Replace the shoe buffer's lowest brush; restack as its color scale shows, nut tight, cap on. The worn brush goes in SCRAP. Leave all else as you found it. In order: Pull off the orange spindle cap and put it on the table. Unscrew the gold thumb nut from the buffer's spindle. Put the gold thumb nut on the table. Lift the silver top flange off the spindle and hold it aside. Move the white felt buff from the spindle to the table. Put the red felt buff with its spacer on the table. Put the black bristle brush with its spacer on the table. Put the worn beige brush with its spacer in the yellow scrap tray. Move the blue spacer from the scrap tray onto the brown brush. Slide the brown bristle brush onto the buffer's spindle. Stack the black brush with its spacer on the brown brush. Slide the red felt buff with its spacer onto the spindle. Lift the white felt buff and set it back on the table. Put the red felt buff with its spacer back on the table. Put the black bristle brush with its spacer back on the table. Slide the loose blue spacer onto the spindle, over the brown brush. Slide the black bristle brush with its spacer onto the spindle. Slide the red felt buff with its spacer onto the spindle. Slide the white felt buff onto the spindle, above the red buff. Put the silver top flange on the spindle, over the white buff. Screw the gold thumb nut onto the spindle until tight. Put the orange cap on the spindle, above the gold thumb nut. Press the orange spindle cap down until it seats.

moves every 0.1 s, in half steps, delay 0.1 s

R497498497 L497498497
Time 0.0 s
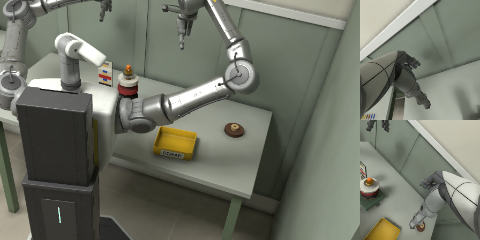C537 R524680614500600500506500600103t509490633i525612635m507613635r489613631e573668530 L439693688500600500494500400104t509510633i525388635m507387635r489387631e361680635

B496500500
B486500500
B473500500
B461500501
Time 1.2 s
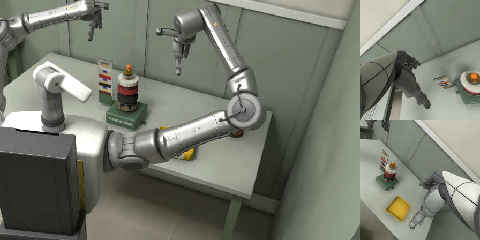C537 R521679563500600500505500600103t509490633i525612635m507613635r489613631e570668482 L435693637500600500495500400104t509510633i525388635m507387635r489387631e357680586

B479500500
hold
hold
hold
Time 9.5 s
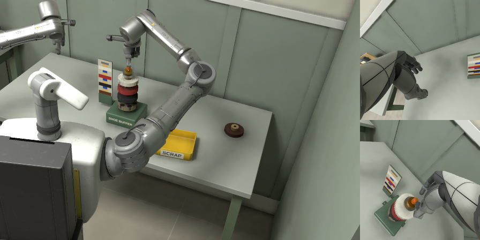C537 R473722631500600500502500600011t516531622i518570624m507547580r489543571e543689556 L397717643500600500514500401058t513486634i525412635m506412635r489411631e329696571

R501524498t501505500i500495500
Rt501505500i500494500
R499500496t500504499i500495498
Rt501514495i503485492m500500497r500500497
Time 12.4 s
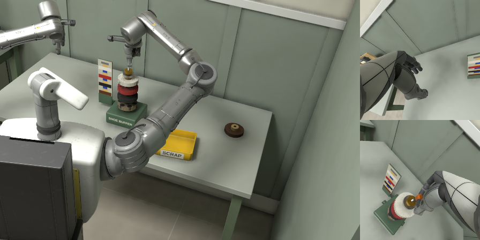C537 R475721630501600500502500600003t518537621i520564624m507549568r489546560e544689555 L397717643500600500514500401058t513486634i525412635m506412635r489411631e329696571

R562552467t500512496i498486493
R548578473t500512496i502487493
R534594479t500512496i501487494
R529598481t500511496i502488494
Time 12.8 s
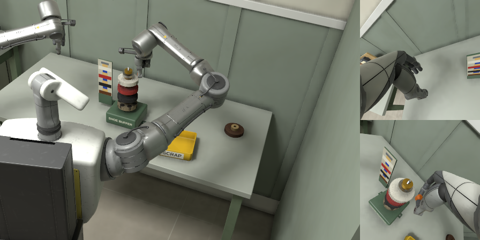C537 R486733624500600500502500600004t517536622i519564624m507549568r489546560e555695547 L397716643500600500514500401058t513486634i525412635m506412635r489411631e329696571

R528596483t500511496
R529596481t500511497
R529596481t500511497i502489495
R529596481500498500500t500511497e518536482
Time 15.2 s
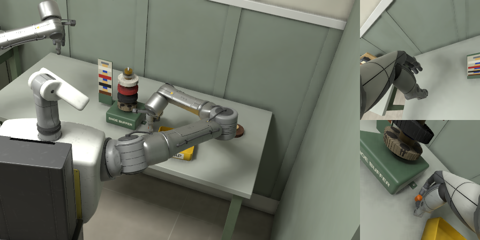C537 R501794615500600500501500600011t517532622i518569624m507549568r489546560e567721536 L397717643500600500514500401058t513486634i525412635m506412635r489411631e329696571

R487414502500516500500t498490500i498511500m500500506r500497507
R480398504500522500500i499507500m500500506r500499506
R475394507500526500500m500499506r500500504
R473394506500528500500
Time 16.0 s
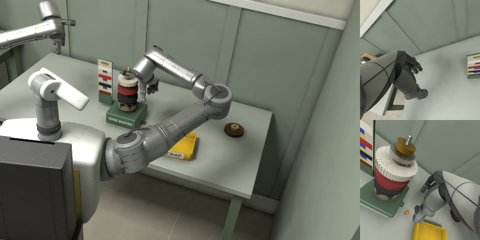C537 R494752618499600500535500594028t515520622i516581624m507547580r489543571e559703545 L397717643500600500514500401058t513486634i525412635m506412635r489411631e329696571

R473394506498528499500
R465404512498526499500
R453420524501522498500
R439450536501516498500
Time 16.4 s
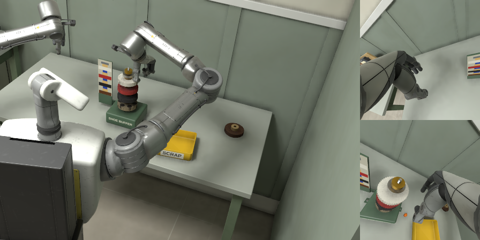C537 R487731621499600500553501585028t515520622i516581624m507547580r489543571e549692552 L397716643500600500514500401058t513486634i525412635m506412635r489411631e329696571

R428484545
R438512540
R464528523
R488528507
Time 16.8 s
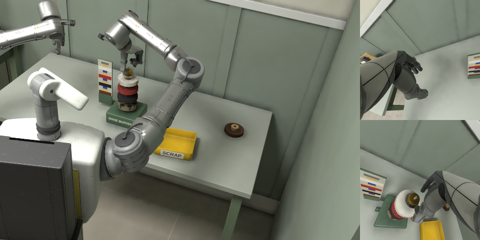C537 R473729630500600499557501582028t515520622i516581624m507547580r489543571e533689562 L397717643500600500514500401058t513486634i525412635m506412635r489411631e329696571

hold
R501502498
hold
hold
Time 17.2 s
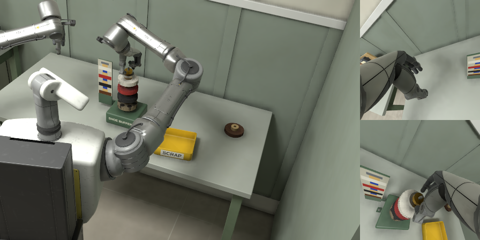C537 R473731631500600500557500582028t515520622i516581624m507547580r489543571e531691564 L397716643500600500514500401058t513486634i525412635m506412635r489411631e329696571

R501504498502502501500t500503500i500496500
R499508498t501504500i501495500
R499506498t501504500i501495500
Rt501504500i501495500
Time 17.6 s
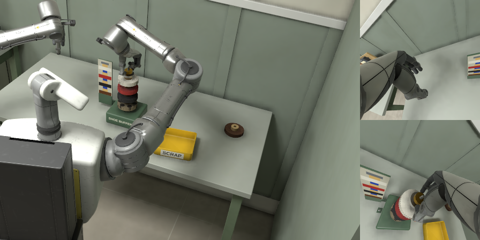C537 R472733631500600500558500581023t515523622i517577624m507547580r489543571e531692564 L397717643500600500514500401058t513486634i525412635m506412635r489411631e329696571

Rt501504500i501495500
Rt500504500i500495500
Rt501504500i499500500
R501498496500494500500t500504499i500495498
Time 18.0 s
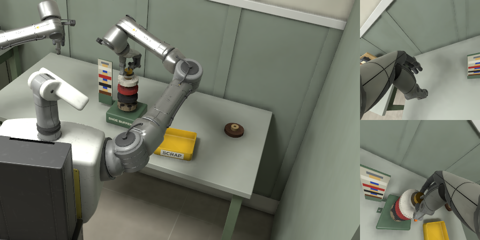C537 R472733631500600500558500581017t516526622i518573624m507547580r489543571e531692564 L397717643500600500514500401058t513486634i525412635m506412635r489411631e329696571

R501498498500466500500t501512497i503486495m500500497r500500497
R501498498500438500500t501520494i504478490
R501498496499424502500t501522493i504477489m500500496r500500497
R501498498501426502500t502523492i504477489m500500497r500500497
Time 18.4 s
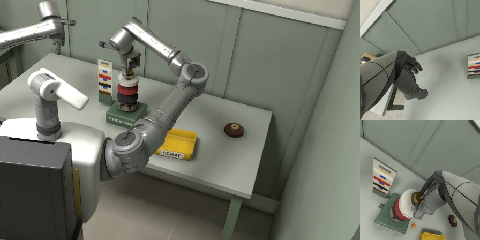C537 R472733631500600500529500596015t516528622i518572623m507547577r489543569e537693561 L397717643500600500514500401058t513486634i525412635m506412635r489411631e329696571

R501498498502454501500t502523492m500500497r500500497
Rt502523492m500500497r500500497
Rt502523493m500500497r500501497
R501496498499500502500t501523493m500500497r500501497
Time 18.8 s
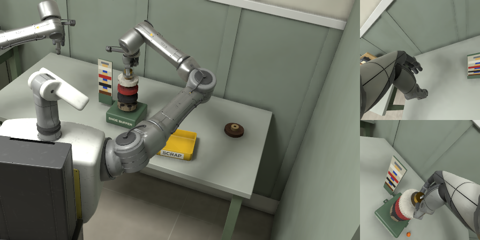C537 R472733631500600501502499600014t516528621i518572623m507547573r489543565e544696557 L397717643500600500514500401058t513486634i525412635m506412635r489411631e329696571

Rt501523493m500500497r500501497
Rt501523492m500500497r500501497
Rt501517495i503482493r500501499
Rt500506499i501494498m500500501r500500501
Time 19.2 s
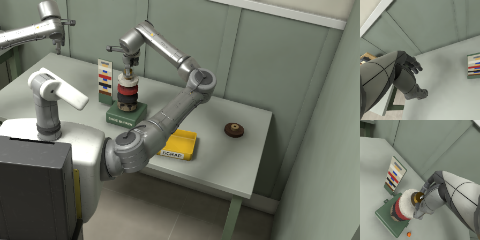C537 R472733631500600500502500600015t516528622i518572623m507547570r489545561e544697557 L397717643500600500514500401058t513486634i525412635m506412635r489411631e329696571

R500496500t500499500i500500501m500500502
R500496513i500501500
R505498525
R523500521t501502499i500502499
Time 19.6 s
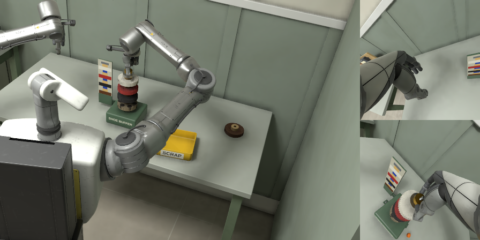C537 R472733633500600500502500600022t515521623i518572624m507547571r489545563e543697557 L397716643500600500514500401058t513486634i525412635m506412635r489411631e329696571

R538502505t501506499i500502500
R530502471t502509499
R503500442t501506499
R457496454t500502500i499502500m500500504r500499504
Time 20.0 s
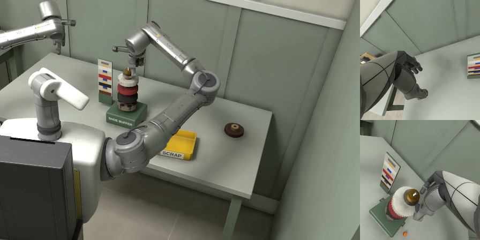C537 R478733630500600501502499600019t516525622i518574624m507547571r489545563e547697555 L397717643500600500514500401058t513486634i525412635m506412635r489411631e329696571

R423494485t500499500m500500506r500499505
R432498525i502491497m500500505r500499505
R477498549i502486496
R537500538i501496499m500500502r500500502
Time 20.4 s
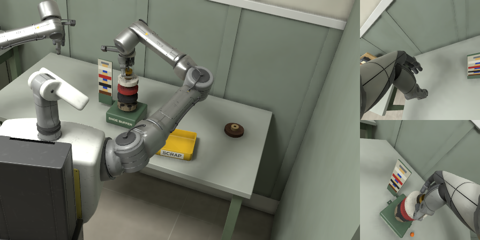C537 R467733631500600500502500600020t516525622i517577623m507547577r489544568e541696559 L397717643500600500514500401058t513486634i525412635m506412635r489411631e329696571

R575500508i500500501m500500502r500500502
R569500471
R524502447t502509500
R461500457t501503500m500500501r500500501
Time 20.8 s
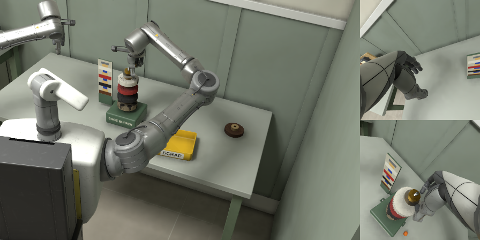C537 R478733630500600501502499600021t515524622i517576624m507547579r489543570e547697555 L397716643500600500514500401058t513486634i525412635m506412635r489411631e329696571

R422496489t500501500
R429496527
R473498548t500499500i502489497
R537502538i501496499
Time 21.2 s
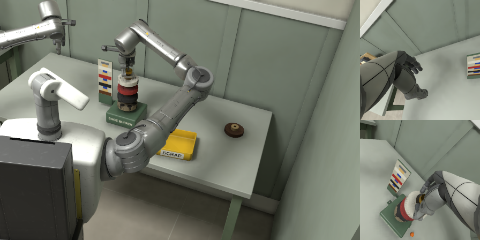C537 R467732631500600500502500600020t516526622i517577624m507547579r489543571e541696559 L397717643500600500514500401058t513486634i525412635m506412635r489411631e329696571

R577500508i500499500
R573500472t501506500i500501501
R526502447t502510499
R461500457t501503500
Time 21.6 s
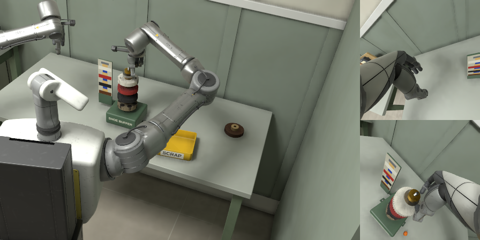C537 R478733630500600501502499600021t515524622i518575624m507547579r489543571e547697555 L397716643500600500514500401058t513486634i525412635m506412635r489411631e329696571

R420494488m500500501
R429496527t500499500
R472498550t500499500i502489497
R537500538i500496499
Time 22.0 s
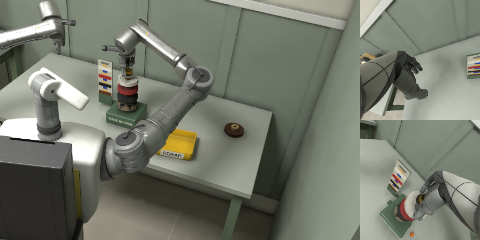C537 R467732631500600500502500600020t516526622i517577624m507547580r489543571e541695559 L397717643500600500514500401058t513486634i525412635m506412635r489411631e329696571

R577498507i500499500r500500501
R571500471i500501501
R524502449t502509499i500501500
R460500459t501503500
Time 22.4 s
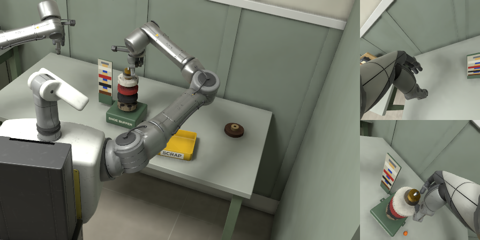C537 R478733630500600501502499600021t515524622i517576624m507547580r489543572e547696555 L397716643500600500514500401058t513486634i525412635m506412635r489411631e329696571

R420496488t500501500
R430496525t500499500
R473496548i502489498
R538500541
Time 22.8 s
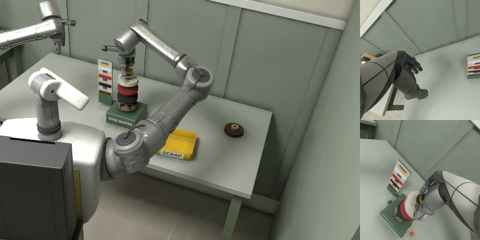C537 R467732631500600500502500600020t516526622i517577624m507547580r489543572e541695559 L397717643500600500514500401058t513486634i525412635m506412635r489411631e329696571

R577500508i500499500
R571500471t501506500i500501501
R524500447t502509499
R460498459
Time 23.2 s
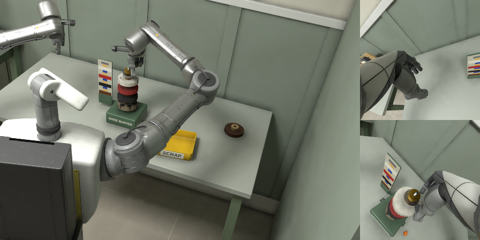C537 R478733630500600501502499600021t515524622i517576624m507547580r489543572e547696555 L397716643500600500514500401058t513486634i525412635m506412635r489411631e329696571

R420496488t500501500
R429496527t500499500i501494498
R475498549i502489497
R538500539
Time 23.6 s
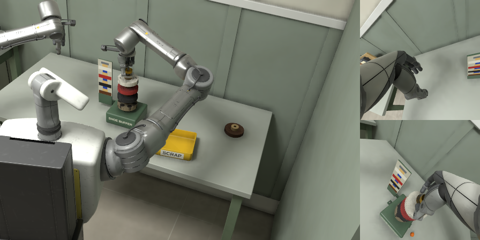C537 R467732631500600500502500600020t516526622i517577624m507547580r489543572e541695559 L397717643500600500514500401058t513486634i525412635m506412635r489411631e329696571

R577498508i500500501
R571498471t501506500i500501501
R533502447t502510500
R503500457t501503500
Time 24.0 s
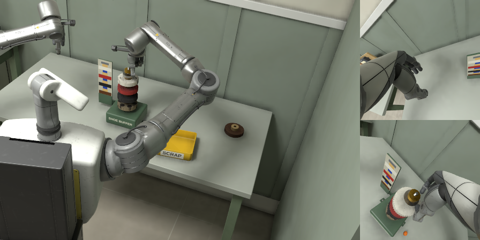C537 R478732630500600501502499600021t515524622i517576624m507547580r489543572e547696555 L397716643500600500514500401058t513486634i525412635m506412635r489411631e329696571

R495496482
Rt500499500
hold
R492498498
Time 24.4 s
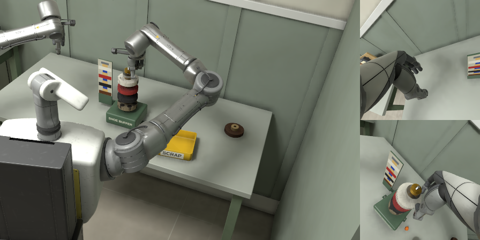C537 R478732626500600500502500600019t516526622i517576624m507547580r489543572e550696552 L397717643500600500514500401058t513486634i525412635m506412635r489411631e329696571

R457496497
R424496504
R429498529i501494499
R472498550i502488498
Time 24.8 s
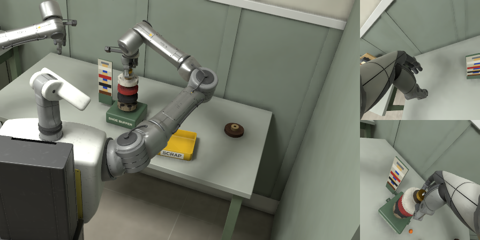C537 R469732628499600500502500600022t516526622i517582625m507547580r489543572e544695557 L398717643500600500514500401058t513486634i525412635m506412635r489411631e329696571

R538500539i500496499
R579500507i500500499
R572500469i500501500
R524502447t502509499
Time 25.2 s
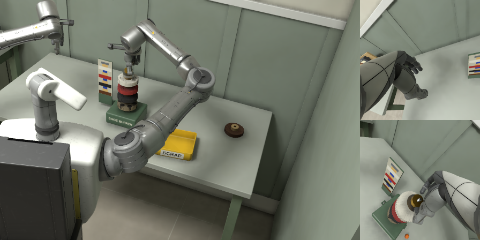C537 R476732633500600500502500600024t515521623i517575623m507547580r489543572e544696557 L396716642501600500514500401058t513486634i525412635m506412635r489411631e329696571

R460498459
R422496489t500501500
R432496525t500499500
R475498549i502489498
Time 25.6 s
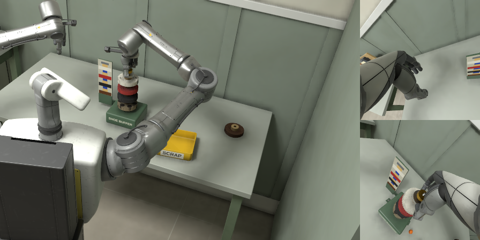C537 R469732628499600500502500600022t516526622i517581624m507547580r489543572e544695557 L397717643500600500514500401058t513486634i525412635m506412635r489411631e329696571

R538500539i500497499
R577500508i499500500
R571500471t501506500
R524502447t502510499i500501500
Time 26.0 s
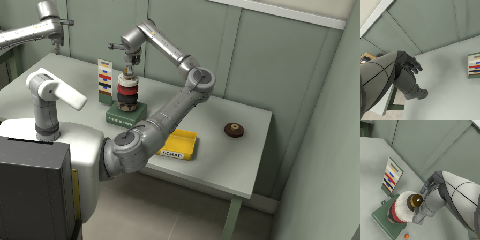C537 R476732633500600500502500600024t515521623i517576623m507547580r489543572e544696557 L396716642501600500514500401058t513486634i525412635m506412635r489411631e329696571

R461498457t501503500
R422494487
R431496527t500499500i501494499
R474498551i502488498
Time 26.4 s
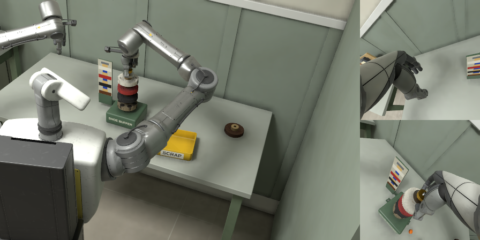C537 R469732628499600500502500600022t516526622i516582624m507547580r489543572e544695556 L397717643500600500514500401058t513486634i525412635m506412635r489411631e329696571

R538498539i501497500
R577498507
R569500471i499501500
R524502447t501509499i499501500
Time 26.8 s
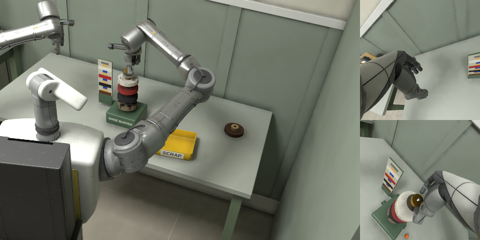C537 R476732633500600500502500600024t515521623i518575623m507547580r489543572e544696557 L396716642501600500514500401058t513486634i525412635m506412635r489411631e329696571

R460498459t500503500
R422496489t500501500
R429496527t500499500
R474498551i502488498
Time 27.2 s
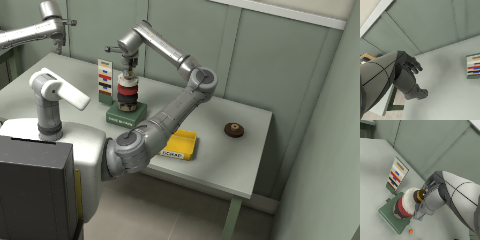C537 R469732628499600500502500600022t516526622i516582624m507547580r489543572e544695556 L397717643500600500514500401058t513486634i525412635m506412635r489411631e329696571

R540498539i501496499
R577498507i500499500
R569500471t501506500i500501501e552514466
R521502446t502509499
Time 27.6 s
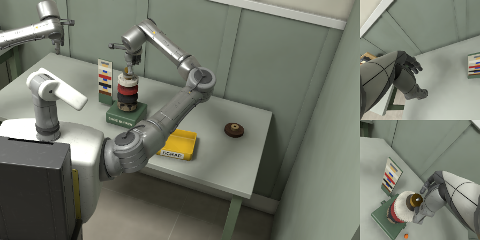C537 R477732633500600500502500600023t515521622i517575623m507547580r489543572e544695557 L397716642501600500514500401058t513486634i525412635m506412635r489411631e329696571

R458498458t501503500i500501500
R420494488t500501500
R432496525t500499500
R475498547499498496500i502489498
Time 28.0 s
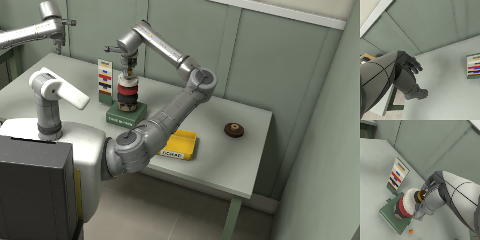C537 R468732628499600500502500600021t516526622i517581624m507547580r489543572e544695557 L397717643500600500514500401058t513486634i525412635m506412635r489411631e329696571

R518496524500500485500i500497499
R535496488501500475500i500499500
R525494480501500469500i499501500
R505496491502500467500
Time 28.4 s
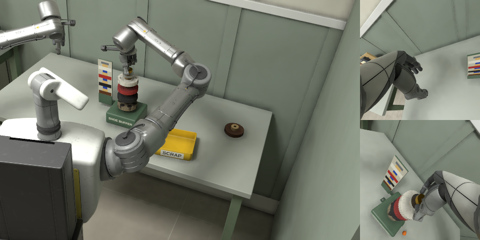C537 R472731631513599500502500600020t515524622i517575623m507547580r489543572e539693560 L397717643500600500514500401058t513486634i525412635m506412635r489411631e329696571

R492498500500500466500i500501500
R492498500500500466500
R494498498500500466500
R495498496501500469500
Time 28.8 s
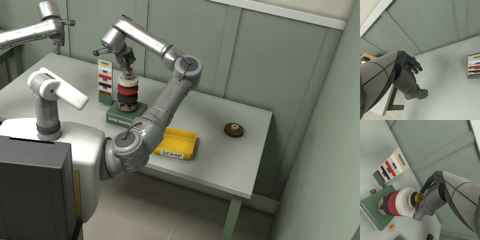C537 R472731631537593500501500600020t515525622i517577623m507547580r489543572e531688563 L397717643500600500514500401058t513486634i525412635m506412635r489411631e329696571

R497498497499500481500
hold
R501498498501500498500
hold
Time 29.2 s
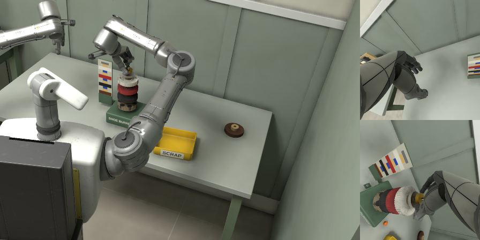C537 R472731631548588499502500600020t515525622i517577623m507547580r489543572e525685565 L397717643500600500514500401058t513486634i525412635m506412635r489411631e329696571

Rt500502500i500499500
Rt501505500i501495500
R501498496
Rt500502500i500495500
Rt500505499i500495498m500500499r500500499
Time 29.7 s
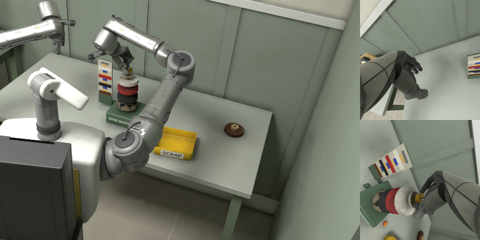C537 R472731631548588500501500600017t516527622i518574624m507547580r489543572e525685565 L397717643500600500514500401058t513486634i525412635m506412635r489411631e329696571

R501500498t501512496i502488495m500500496r500500497
Rt501518494i503482492
Rt501518494m500500496r500500497
R501498498500498500500t502520494m500500497r500500497
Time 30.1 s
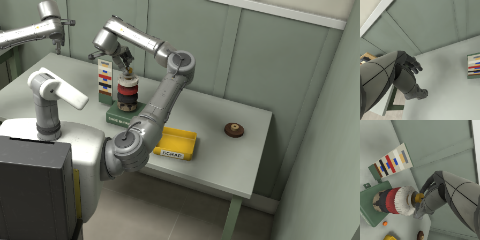C537 R472731631548588500502500600015t516528622i518572623m507547577r489544569e525685565 L397717643500600500514500401058t513486634i525412635m506412635r489411631e329696571

R501498496500484500500t501514496i502488496m500500497r500500497
R502498494500470500500t501510498i501492498m500500497r500500497
R502496494500464500500t501511497m500500497r500501497
R502492494500464500500t501513496i502489496m500500497r500501497
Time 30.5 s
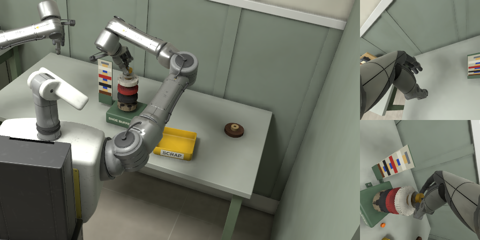C537 R472731631548588505490500599015t516528622i518572623m507547573r489544566e528685563 L397717643501600500514500401058t513486634i525412635m506412635r489411631e329696571

R502490494500464500500t501515496i502486495m500500497r500501497
R502488494500466500500t502517495i503484494m500500497r500501497
R501490496499480502500t502519494i503483493m500501498
R501494498501494502500t501517494i502485494m500501498r500501498
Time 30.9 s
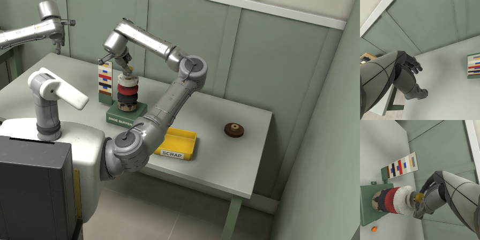C537 R472729631545587518463500593015t516528623i518572623m507547570r489545562e536686559 L397717643500600500514500401058t513486634i525412635m506412635r489411631e329696571

R501498498t501516495i502486495r500502499
R501500498500500500500t500510497i501492497m500501499
Rt500510497
Rt500510497
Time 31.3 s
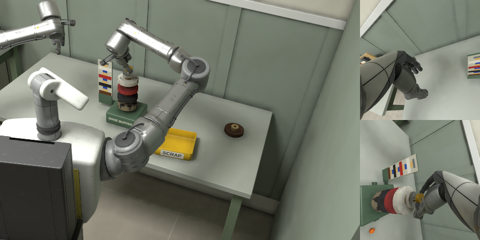C537 R472729631544588519461499592016t516528623i518573623m507548568r489547560e538686559 L397717643500600500514500401058t513486634i525412635m506412635r489411631e329696571

Rt500510497 Lt499503501i499496501m500505498r500502500
Lt498510502i497488502m499519488r499517495
Lt497518500i494481500m499534469r499535479
Rt500509497 Lt497519498i493481498m500534455r500542454
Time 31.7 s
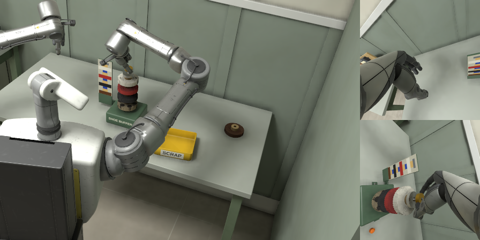C537 R472729631544588519461500592016t516529622i518573623m507549567r489547560e537686559 L397717643500600500514500401061t512490635i524407636m506420632r489416630e329696571

Rt500509497 Lt498514497m501518461r501528451
Rt500510497 Lm501507477
Rt500510497 Lm501501491
Rt500510497 Lt500501500m500501496r501500494
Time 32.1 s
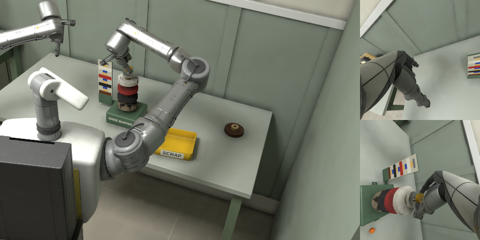C537 R472729631544588519461500592016t516528622i518573623m507549567r489547560e537686559 L397717643500600500514500401073t509509633i517388634m506452584r489457578e329696571

R501494496t500510497 Lt501494501i500502500r500499495
R501476496t500510497 Lt502490501i500505501r500499496
R501458496t500510497 L503498497t502488501i500508501
R507458496t501512497i502489497 L519500493t502489501i500509501
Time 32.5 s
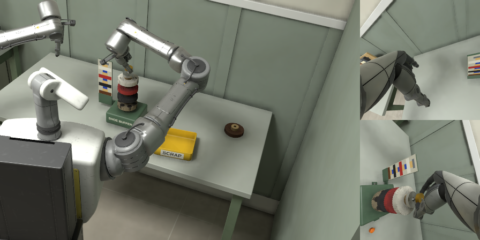C537 R472727631544588519461500592016t516529622i518573623m507549567r489547560e537686558 L397717643500600500514500401067t510504633i517391635m506453580r489457572e329696571

R518470497t500510497i501491497 L541502489t502489497i500510500
R542490498t501512497i502489497 L569506487t502489494i499510499
R566508497t501514496i502487496 L590508485t501496497i499511495
R576526496500504500500t501516495i503485494 L601508482t501497496i500505497e574494526
